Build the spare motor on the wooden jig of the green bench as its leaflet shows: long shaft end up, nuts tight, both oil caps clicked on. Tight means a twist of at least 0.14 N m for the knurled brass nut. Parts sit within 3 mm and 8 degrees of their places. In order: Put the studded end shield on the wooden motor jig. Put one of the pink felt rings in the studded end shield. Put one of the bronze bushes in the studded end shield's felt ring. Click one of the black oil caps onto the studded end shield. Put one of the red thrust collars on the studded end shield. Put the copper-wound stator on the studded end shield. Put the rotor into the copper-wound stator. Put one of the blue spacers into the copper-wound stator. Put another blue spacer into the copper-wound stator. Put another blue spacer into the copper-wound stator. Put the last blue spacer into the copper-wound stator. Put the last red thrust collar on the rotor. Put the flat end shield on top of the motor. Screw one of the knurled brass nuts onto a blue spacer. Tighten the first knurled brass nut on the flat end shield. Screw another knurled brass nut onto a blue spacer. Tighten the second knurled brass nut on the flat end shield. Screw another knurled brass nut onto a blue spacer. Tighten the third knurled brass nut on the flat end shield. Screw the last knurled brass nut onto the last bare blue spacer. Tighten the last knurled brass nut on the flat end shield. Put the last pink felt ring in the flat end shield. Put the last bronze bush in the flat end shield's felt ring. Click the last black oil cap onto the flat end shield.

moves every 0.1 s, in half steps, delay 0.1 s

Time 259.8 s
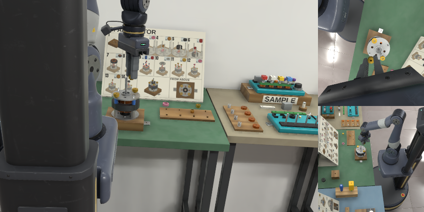C523 R487584494500600501434500576018e460465444

R504544499500474500500
R500522500500488500500
R500506500
hold
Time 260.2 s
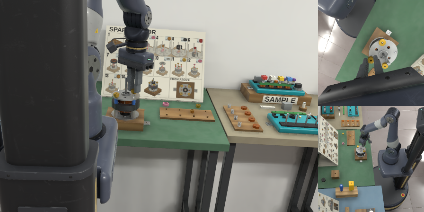C523 R488592494500600500423500564018e463466449

hold
hold
hold
R500500500
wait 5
R500506500
R500514500
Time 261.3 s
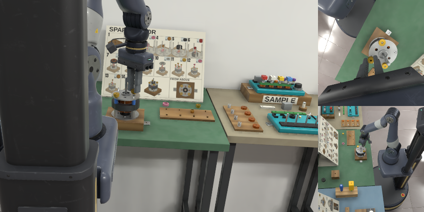C523 R488592494500600500423500564018e463466449

R500516498
R500514498
hold
R500502500
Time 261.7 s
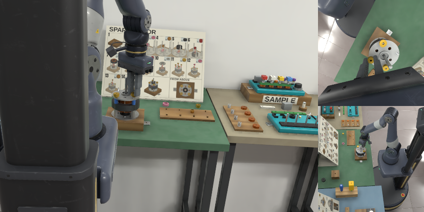C523 R488596494500600500423500564018e465467452

hold
hold
R500502500500542500500
R500502500500586500500
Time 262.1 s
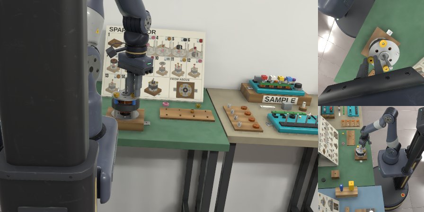C523 R488596494500600500431500572018e465467452

R500502500500604500500
R500502500500604500500
R500502500500606500500
R500502500500606500500
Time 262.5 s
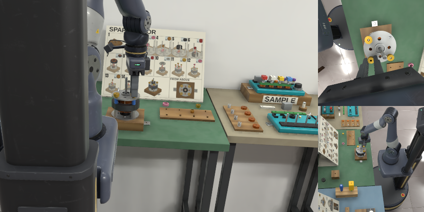C523 R488596494500600501502499600018e465467452

R500502500500606500500
R500502500500606500500
R500502500500604500500
R500502500500606500500
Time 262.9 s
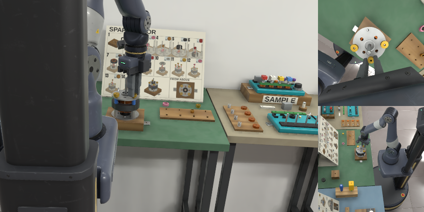C523 R488596494501600500572499569018e465467452

R500502500500606500500
R500502500500604500500
R500502500500604500500
R500502500500606500500
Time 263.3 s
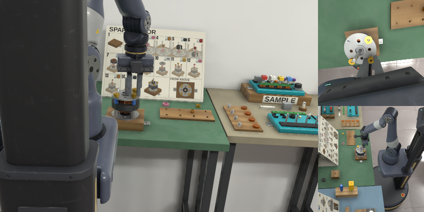C523 R488596494501600500600499498018e465467452

R500502500500606500500
R500502500500606500500
R500502500500608500500
R500502500502604500500
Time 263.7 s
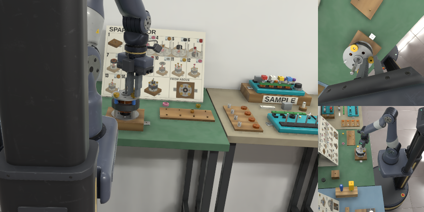C523 R488596494501600500569500427018e465467452

R500502500502604500500
R500502500500606500500
R500502500500606500500
R500502500500606500500
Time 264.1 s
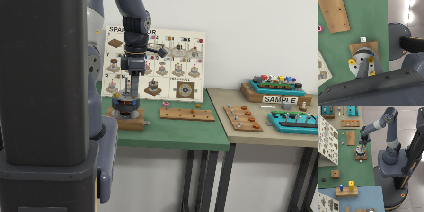C523 R488596494501600500497500400018e465467452

R500502500500606500500
R500502500502606500500
R500502500502604500500
R500502500500604500500
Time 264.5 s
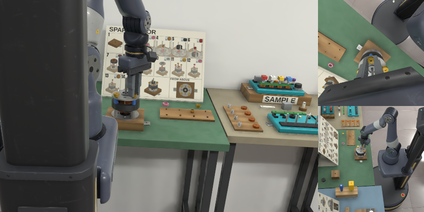C523 R488596494500600501427501431018e465467452

R500502500500606500500
R500502500500606500500
R500502500500606500500
R500502500500596500500
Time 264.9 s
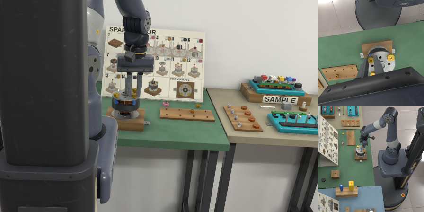C523 R488596494500600500400500503018e465467452

R500502500500562500500
hold
hold
hold
